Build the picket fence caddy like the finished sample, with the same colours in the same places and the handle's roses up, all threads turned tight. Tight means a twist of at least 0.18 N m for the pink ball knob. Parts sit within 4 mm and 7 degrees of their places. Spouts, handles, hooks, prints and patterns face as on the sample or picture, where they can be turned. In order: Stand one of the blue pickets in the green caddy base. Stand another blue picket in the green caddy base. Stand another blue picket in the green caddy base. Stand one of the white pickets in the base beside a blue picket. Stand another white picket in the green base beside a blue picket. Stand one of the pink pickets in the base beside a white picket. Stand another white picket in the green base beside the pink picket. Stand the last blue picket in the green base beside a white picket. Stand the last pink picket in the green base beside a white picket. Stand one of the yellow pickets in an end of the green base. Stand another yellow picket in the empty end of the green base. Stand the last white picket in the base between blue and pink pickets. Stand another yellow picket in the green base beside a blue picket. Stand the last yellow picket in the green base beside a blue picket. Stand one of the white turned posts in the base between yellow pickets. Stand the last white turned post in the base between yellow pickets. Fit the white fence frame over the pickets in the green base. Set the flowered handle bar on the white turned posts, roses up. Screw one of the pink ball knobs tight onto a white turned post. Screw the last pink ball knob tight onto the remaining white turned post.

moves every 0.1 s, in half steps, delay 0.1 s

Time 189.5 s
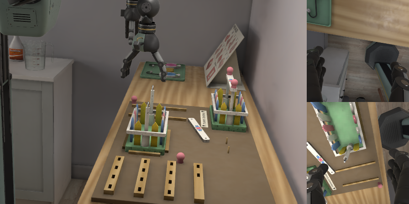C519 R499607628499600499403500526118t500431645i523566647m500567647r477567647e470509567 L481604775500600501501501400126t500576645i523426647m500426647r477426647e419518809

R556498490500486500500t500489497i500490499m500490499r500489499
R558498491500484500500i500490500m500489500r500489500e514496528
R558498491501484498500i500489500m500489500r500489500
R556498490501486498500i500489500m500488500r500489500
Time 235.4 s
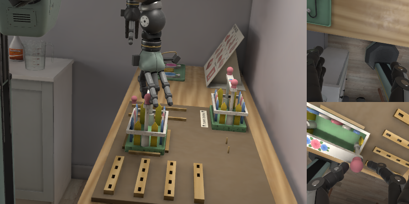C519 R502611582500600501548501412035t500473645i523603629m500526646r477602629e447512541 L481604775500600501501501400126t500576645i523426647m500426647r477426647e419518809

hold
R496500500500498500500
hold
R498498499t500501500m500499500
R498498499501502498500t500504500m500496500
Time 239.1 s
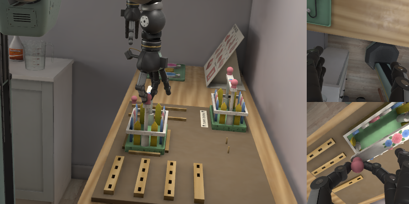C519 R502611582500600501562499579018t500481644i523578645m500516646r477585642e447519538 L481604775500600501501501400126t500576645i523426647m500426647r477426647e419518809

R498498499501608498500e502486505
R497498501501610498500
R497496501502606501500
R497498501502592501500e505502503
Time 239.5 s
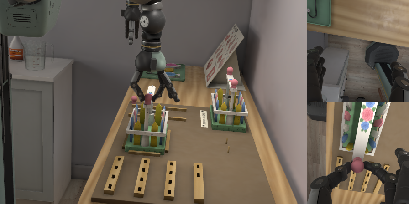C519 R502612582501600500600499510018t500481644i523578645m500516646r477585642e447519538 L481604775500600501501501400126t500576645i523426647m500426647r477426647e419518809

R497498501500576500500
R497496501500542500500
R497498501500514500500
hold
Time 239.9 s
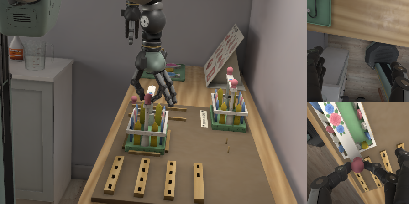C519 R502612582500600501590500457018t500481644i523578645m500516646r477585642e447519538 L481604775500600501501501400126t500576645i523426647m500426647r477426647e419518809

hold
R497496501500498500500t500520491m500470484
R497496501500496500500t500509497m500485495
R497496501501494498500t500499500m500499500
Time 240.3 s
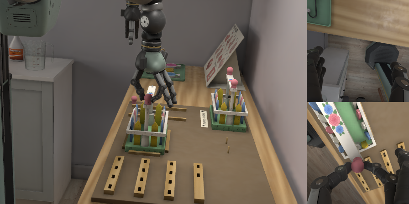C519 R502612582500600501590500457018t500481644i523578645m500516646r477585642e447519538 L481604775500600501501501400126t500576645i523426647m500426647r477426647e419518809

R497496501501492498500m500501500
R497498501500478500500
R497498501500458500500t500500499
R497498501500428500500t500498499m500500499
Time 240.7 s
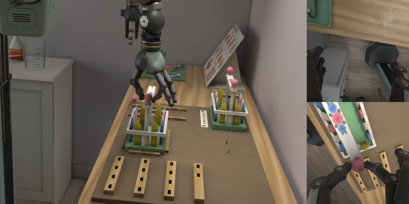C519 R502611582501600501594500465022t500479644i523578645m500519647r477585642e447519538 L481604775500600501501501400126t500576645i523426647m500426647r477426647e419518809

R497498501498404499500t500494500i500505498m500505499r500503498e507488508
R497498501498394499500t500492501i500514492m500506500r500509494
R497498501500390500500t500495501i500519489r500510493
R498500499500390500500i500516489r500510493e505488507
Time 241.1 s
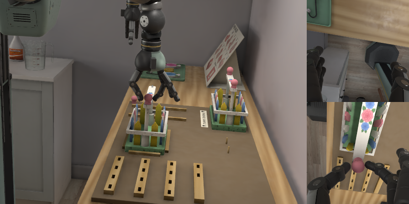C519 R502611583501600501596499529030t500475644i523583643m500523646r477588641e447518539 L481604775500600501501501400126t500576645i523426647m500426647r477426647e419517809

R498500499498390499500i500511491m500501500r500509493
R496498498498390499500i500504496r500508493
R496498498498390499500i500506495
R496498498500392500500r500504496e503488506
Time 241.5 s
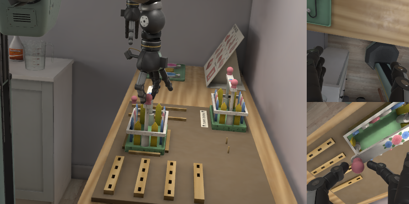C519 R502611583501600501544499590035t500473645i523596635m500526646r477599632e447516539 L481604775500600501501501400126t500576645i523426647m500426647r477426647e419518809

R497500501500392500500i500506495r500503498
R498498499498392499500
R498498499498390499500r500504496e505488507
R498498499498388499500r500502498
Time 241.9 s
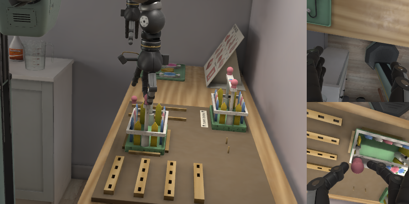C519 R502611583500600501465499594035t500473645i523602630m500526646r477600631e447514540 L481604775500600501501501400126t500576645i523426647m500426647r477426647e419518809

R496498500498392499500
R496500500500392500500
R496500498500392500500e504504502
R499498497498390499500
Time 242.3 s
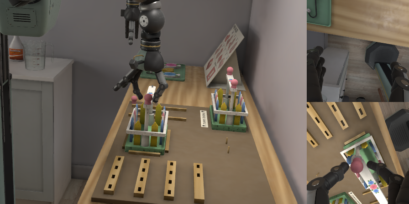C519 R502611583500600501408500539035t500473645i523602630m500526646r477602629e447512540 L481604775500600501501501400126t500576645i523426647m500426647r477426647e419518809

R499498497498388499500
R498498499500390500500
R498498499500390500500e503506499
R498498499498390499500
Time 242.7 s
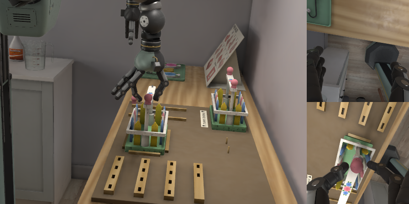C519 R502611582500600501409501459035t500473645i523602630m500526646r477602629e447512540 L481604775500600501501501400126t500576645i523426647m500426647r477426647e419518809

R498500499498390499500
R498500499500390500500
R498498499500392500500
R498498499498392499500e504502502
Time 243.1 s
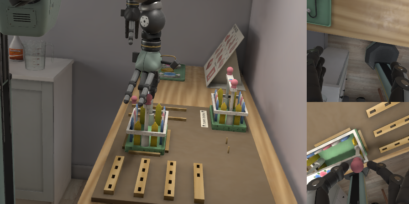C519 R502612582500600501469501405035t500473645i523602630m500526646r477602629e447512540 L481604775500600501501501400126t500576645i523426647m500426647r477426647e419517809

R498498499498394499500
R498500499500406500500
R498498499500426500500
R497498501500456500500
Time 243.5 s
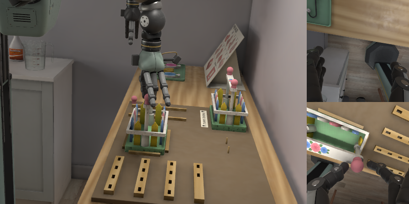C519 R502612582500600501543500410035t500473645i523602630m500526646r477602629e447512541 L481604775500600501501501400126t500576645i523426647m500426647r477426647e419518809

hold
hold
hold
R498498499501502498500t500503500m500497500
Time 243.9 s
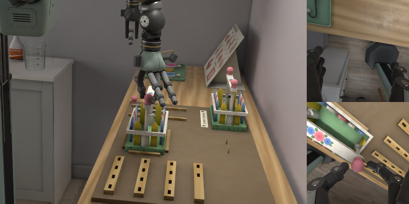C519 R502611582500600501559500420035t500473645i523602630m500526646r477602629e447512541 L481604775500600501501501400126t500576645i523426647m500426647r477426647e419518809

R498498499501504498500t500505500m500496500
R498498499500506500500m500496500
R498500499500506500500t500505500m500496500
R500500500500506500500t500504500m500496500
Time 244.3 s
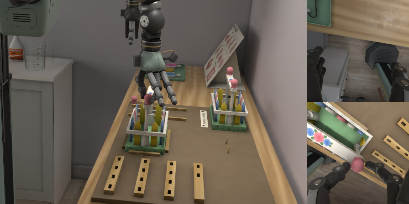C519 R502611582500600501557500418028t500477645i523602630m500522646r477602629e447512540 L481604775500600501501501400126t500576645i523426647m500426647r477426647e419518809

R498498499500506500500t500504500m500496500
R498498499500506500500t500499500m500496500
R498498499500510500500t500499500m500499500
R498498499500524500500t500509497i500499501m500488496r500498502
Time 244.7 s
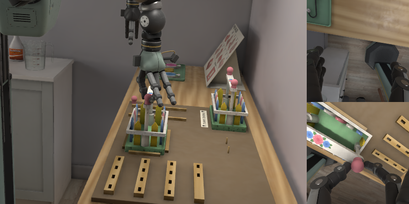C519 R502611582500600501553501415023t500478645i523602630m500519647r477602629e447512540 L481604775500600501501501400126t500576645i523426647m500426647r477426647e419518809

R498500499500540500500t500519493i500496503m500475489r500494505
R496500498500554500500t500525489i500493506m500466482e504500502
R496498498500564500500i500493505m500468482r500494505
R496498498500566500500t500524489i500494505m500467482r500494505
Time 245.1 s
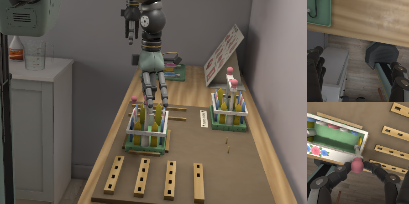C519 R502611582500600501523501403019t500480644i523598633m500517646r477597634e447513540 L481604775500600501501501400126t500576645i523426647m500426647r477426647e419517809

R496498498500568500500i500494505r500493505
R496498498500566500500i500493504r500493505
R496498500501566498500i500495504
R496498500501568498500i500495503r500495503e500502500
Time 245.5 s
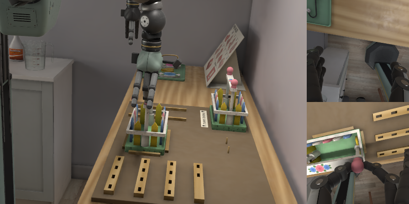C519 R502611582500600501473501404019t500480644i523589639m500517646r477590639e447514540 L481604775500600501501501400126t500576645i523426647m500426647r477426647e419517809

R497498501502568501500i500494503
R497498501502568501500i500496502
R497498501500568500500i500496502r500496502
R496498500500566500500i500496502
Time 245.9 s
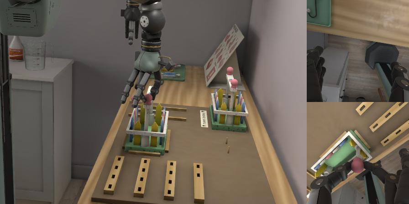C519 R502611582501600501429501429019t500480644i523584642m500517646r477586642e447516539 L481604775500600501501501400126t500576645i523426647m500426647r477426647e419518809

R496498500500566500500
R497498501500566500500r500497502e504500502
R497500501502566501500i500497501r500497501
R497498501502566501500
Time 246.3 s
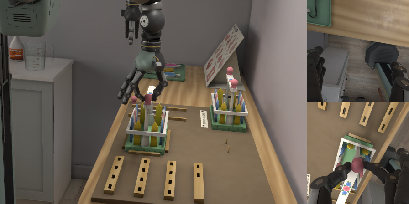C519 R502612582501600500404501471019t500480644i523580644m500517646r477582644e447517539 L481604775500600501501501400126t500576645i523426647m500426647r477426647e419518809

R496498500500566500500
R497498501500568500500i500499500r500497501
R497498501500568500500e504498502
R497498501500566500500
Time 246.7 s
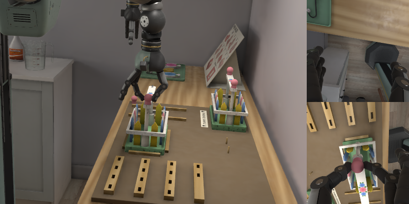C519 R502612582500600501402500522018t500480644i523578645m500517646r477579644e447518539 L481604775500600501501501400126t500576645i523426647m500426647r477426647e419518809

R497498501500566500500
R497498501501566498500
R497498501501568498500
R497498501502568501500
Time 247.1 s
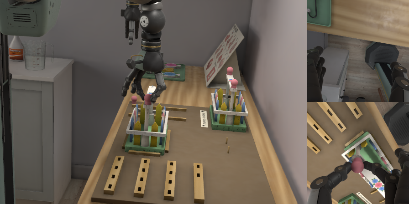C519 R502612582501600501424500566018t500480644i523577645m500517646r477578645e447519538 L481604775500600501501501400126t500576645i523426647m500426647r477426647e419518809

R497498501502566501500e504502502
R497500501500568500500e503488504
R497498501500568500500e505484507
R497498501500566500500
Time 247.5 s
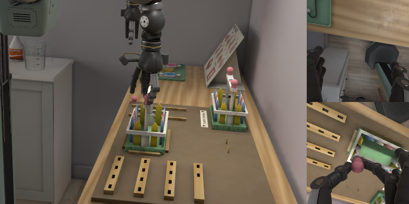C519 R502612582501600501466500594018t500481644i523577645m500517646r477578645e447519538 L481604775500600501501501400126t500576645i523426647m500426647r477426647e419517809

R497498501500566500500
R497498501500566500500
R497498501500566500500e504502502
R497498501501566498500
